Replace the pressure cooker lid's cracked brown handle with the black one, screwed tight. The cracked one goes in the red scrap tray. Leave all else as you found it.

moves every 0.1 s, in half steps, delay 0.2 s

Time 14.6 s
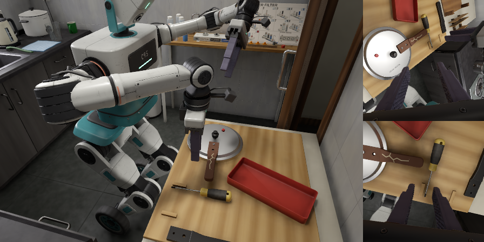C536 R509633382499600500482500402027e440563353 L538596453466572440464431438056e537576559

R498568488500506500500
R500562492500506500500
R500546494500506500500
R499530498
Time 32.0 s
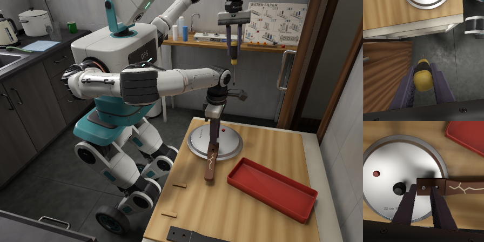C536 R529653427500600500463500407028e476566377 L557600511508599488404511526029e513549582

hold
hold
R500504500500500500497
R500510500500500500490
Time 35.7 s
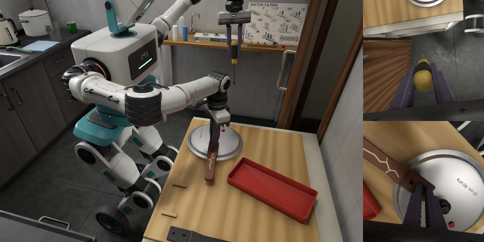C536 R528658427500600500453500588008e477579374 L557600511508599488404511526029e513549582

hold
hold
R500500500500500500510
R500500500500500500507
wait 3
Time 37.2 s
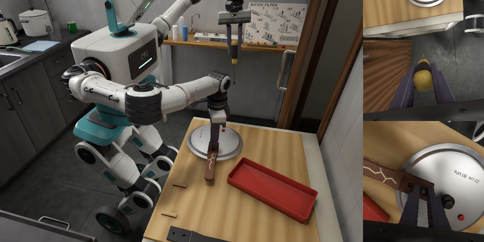C536 R528658427500600500516500599015e477577374 L557600511508599488404511526029e513549582

R500500500500610500500
R500500500500608500500
R500500500500608500500
R500498500500610500500
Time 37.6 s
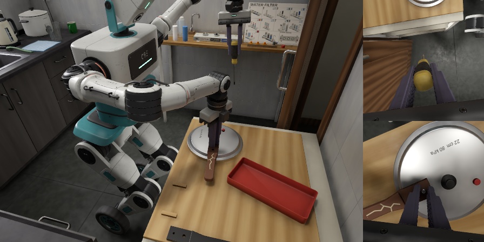C536 R529658427500600500583500556015e477576374 L557600511508599488404511526029e513549582

R501498502499610498500e499486502
R501500502499610498500
R500500500500608500500
R500500500500608500500e499486502
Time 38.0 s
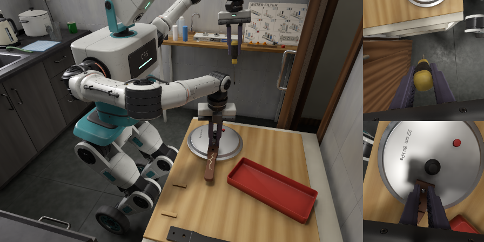C536 R529658427500600500597500477015e477573375 L557600511508599488404511526029e513549582

R500500500500610500500
R498500501500610500500
R500500500500610500500
R500500500500610500500
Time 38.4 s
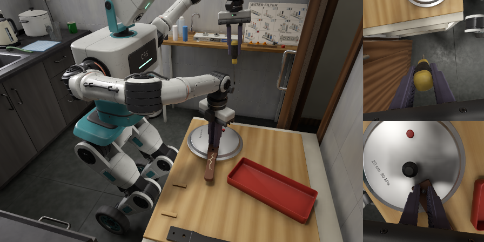C536 R529658427500600500549500413015e477571376 L557600511508599488404511526029e513549582

R500500500499608498500e500482506
R500500500499608498500
R500500500500610500500
R500500500500610500500
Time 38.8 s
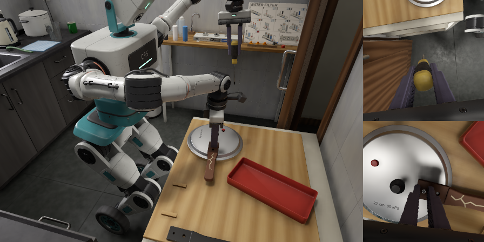C536 R529658427500600500470500404015e477568377 L557600511508599488404511526029e513549582

R500500500500610500500e501480510
R500500500500608500500
R499500498500608500500
R500500500500610500500
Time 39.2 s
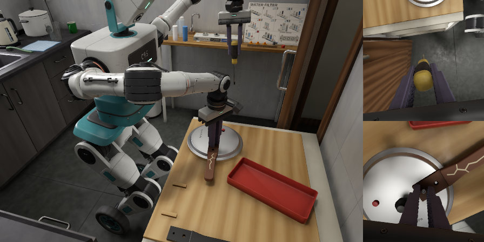C536 R529658427500600500414500448015e477565378 L557600511508599488404511526029e513549582

R498500501500610500500
R500500500500584500500
R500500500500540500500
hold
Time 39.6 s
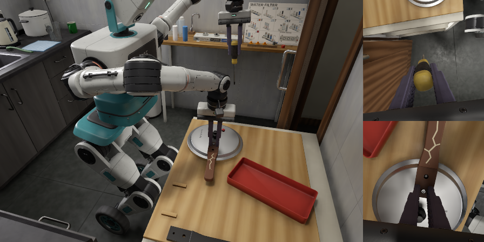C536 R529658427500600500406500535015e477561380 L557600511508599488404511526029e513549582

hold
R500500500500500500485
hold
hold
hold
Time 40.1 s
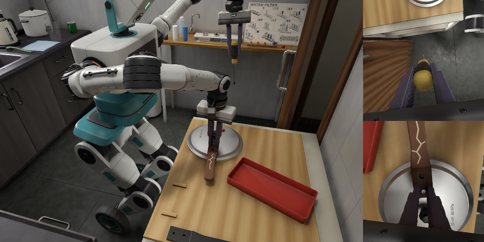C536 R529658427500600500410500544015e477561381 L557600511508599488404511526029e513549582

hold
hold
R500500500500476500500
R500500500500432500500
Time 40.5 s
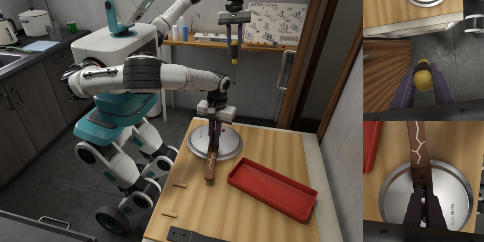C536 R529658427500600500410500544008e477561381 L557600511508599488404511526029e513549582

R500500500500400500500
R500500500500390500500e500514492
R500500500500390500500
R500500500500390500500
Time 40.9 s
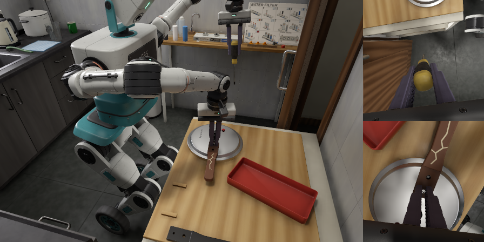C536 R529658427500600500402500481008e477564379 L557600511508599488404511526029e513549582

R500500500500390500500
R500500500500390500500
R500500500500390500500
R500500500500390500500e499508496
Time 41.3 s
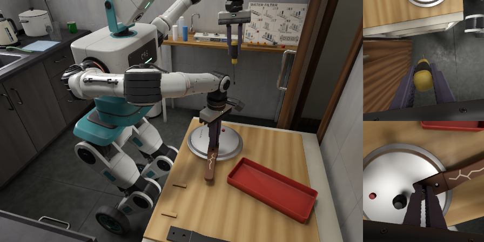C536 R529658427500600500447500415008e477568377 L557600511508599488404511526029e513549582

R500500500500390500500
R500500500500390500500
R500500500500390500500
R500500500500390500500
